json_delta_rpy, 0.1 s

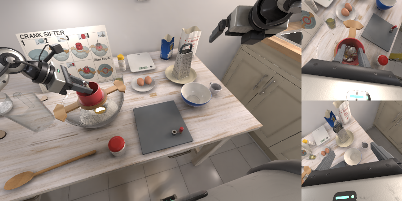R 432 -376 342, 65 -27 -71, -38 -93 0, 110. L 519 122 182, 20 -61 -77, -95 -31 0, 38. Base. Head -16 50. Camera 114 -21 518, 62 -17 -76, -27 -96 0

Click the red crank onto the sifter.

{"left": {"position": {"x": -1.0, "y": 0.3, "z": 5.0}}}
